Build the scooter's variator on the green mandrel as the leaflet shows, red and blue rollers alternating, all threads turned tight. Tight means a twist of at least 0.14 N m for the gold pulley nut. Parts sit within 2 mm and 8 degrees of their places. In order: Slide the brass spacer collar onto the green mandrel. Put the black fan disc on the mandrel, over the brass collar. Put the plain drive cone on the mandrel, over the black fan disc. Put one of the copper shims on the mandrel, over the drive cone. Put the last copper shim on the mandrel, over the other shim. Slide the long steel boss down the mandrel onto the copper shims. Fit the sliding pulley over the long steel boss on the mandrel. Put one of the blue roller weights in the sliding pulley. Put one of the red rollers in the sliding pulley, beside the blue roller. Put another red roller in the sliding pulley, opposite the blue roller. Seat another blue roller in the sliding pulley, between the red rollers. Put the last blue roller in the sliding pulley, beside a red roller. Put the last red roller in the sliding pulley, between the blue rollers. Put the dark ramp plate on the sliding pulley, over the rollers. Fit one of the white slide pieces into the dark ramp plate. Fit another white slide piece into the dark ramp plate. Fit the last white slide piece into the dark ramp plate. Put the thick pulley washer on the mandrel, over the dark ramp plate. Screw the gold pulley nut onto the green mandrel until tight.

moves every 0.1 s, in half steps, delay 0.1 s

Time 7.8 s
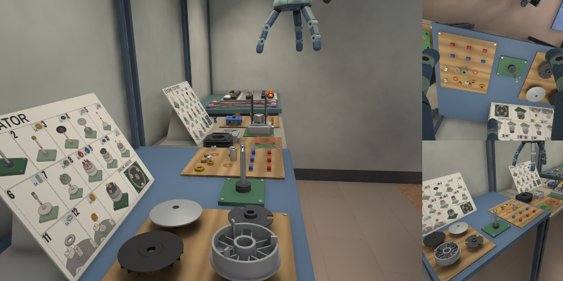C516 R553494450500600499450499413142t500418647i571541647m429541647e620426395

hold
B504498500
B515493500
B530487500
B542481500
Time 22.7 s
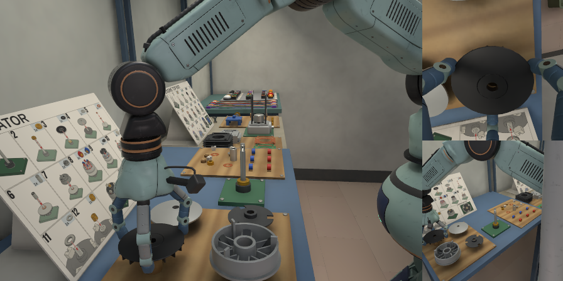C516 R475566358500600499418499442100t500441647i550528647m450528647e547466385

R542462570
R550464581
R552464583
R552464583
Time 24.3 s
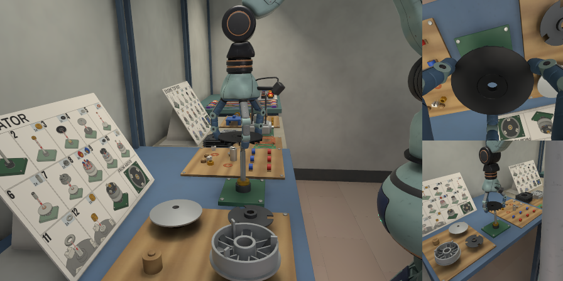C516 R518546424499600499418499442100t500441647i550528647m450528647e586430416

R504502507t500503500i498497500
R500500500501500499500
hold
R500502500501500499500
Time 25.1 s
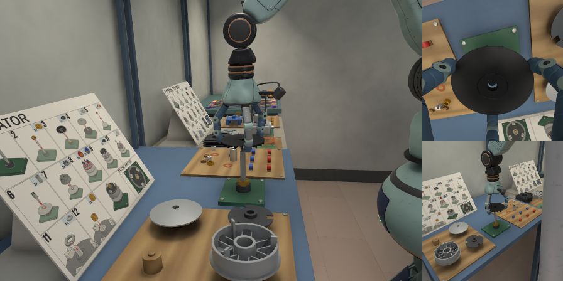C516 R518550425501600500418501442100t500441647i550528647m451528647e583431416

R500530500
R500532500t500502500i497498500m502497500
R500546500
R500558500
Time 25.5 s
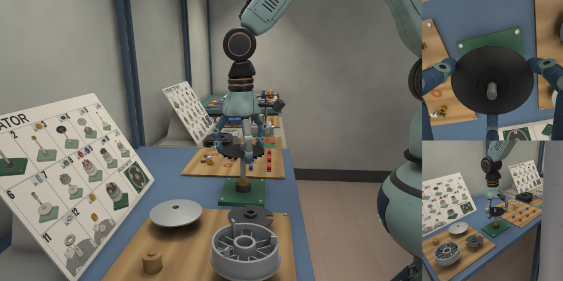C516 R518558425501600501418502443100t500441647i550528647m450528647e578434417

R500566500
R500564500
R500548500
R500526500t500502500i498498500m502499500
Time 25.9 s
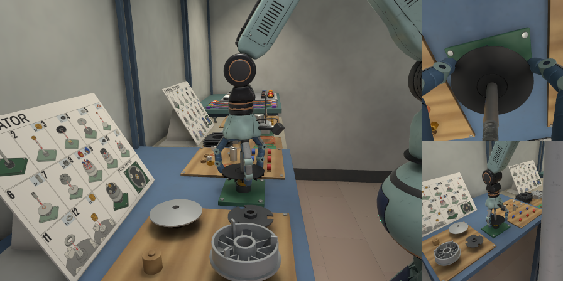C516 R518571425502600501418502443100t500441646i550528647m450527647e569440418

R500512500t500501500i499499500m501500500
Rt500499500i501501500m499501500
Rt500497500i503502500m497502500
Rt500495500i505503500m495502500
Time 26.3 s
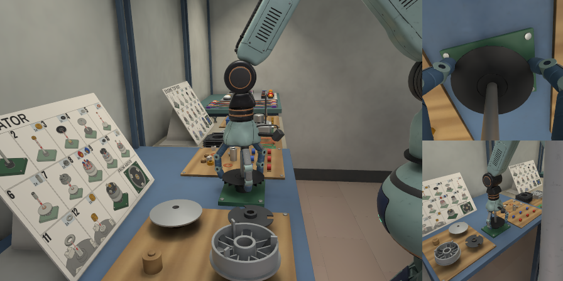C516 R518573425501600501418502443103t500439646i551529647m449528647e568440419

Rt500492500i507505500m492505500
Rt500495500m494504500
hold
hold
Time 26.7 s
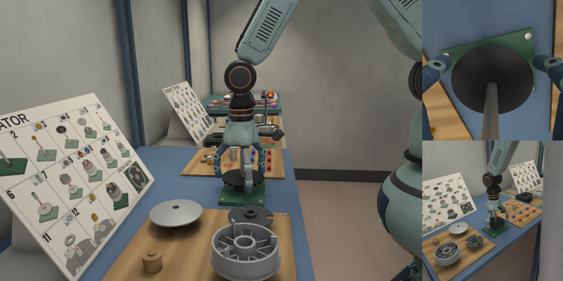C516 R518573425501600501418502443118t500433647i558533647m442533647e568440419

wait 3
R500478500
R500452500m500501500
R500426500
R500410500
